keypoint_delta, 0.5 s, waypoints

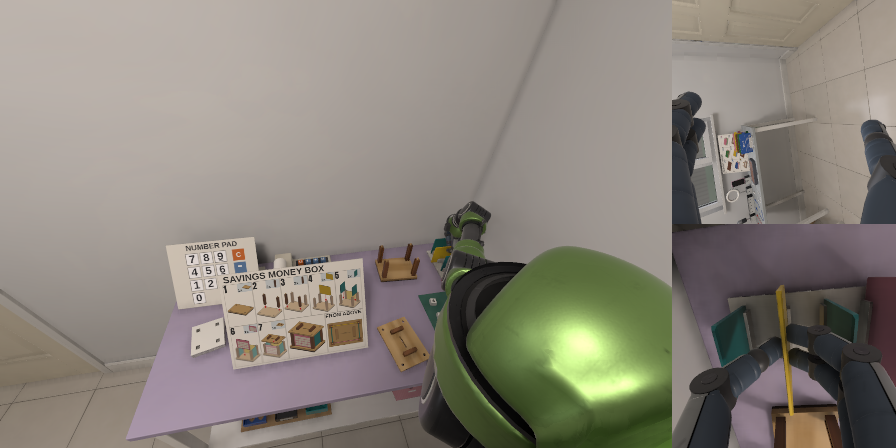R 473 743 743, 9 100 1, 13 0 -99, 0, tips 0 -7 146, 12 9 146, -12 9 146. L -638 633 -28, -85 44 29, 42 90 -15, 126, tips 0 75 145, 12 -74 147, -12 -74 147. Base. Head -35 40. Camera 834, 0 64 77, 100 0 0

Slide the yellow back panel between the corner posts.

R500482501500501499500501499t500510495i500492497m500491496 L500500500499500500499500499 B500500501
